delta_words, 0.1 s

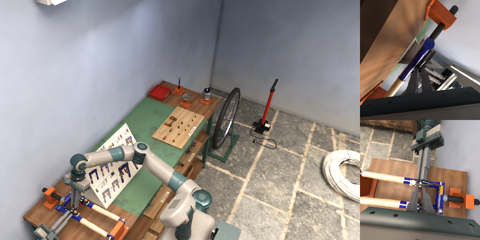R -463 1442 941, -15 94 -30, -89 0 46, 11. L -487 1462 894, 46 0 89, -64 -69 33, 9. Base. Camera 1568, 4 66 75, 100 -6 0

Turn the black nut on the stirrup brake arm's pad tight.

R right 0 tipaway 0 close 10 L right 2 away 1 tipaway 14 tipleft 28 close 9 B500500500
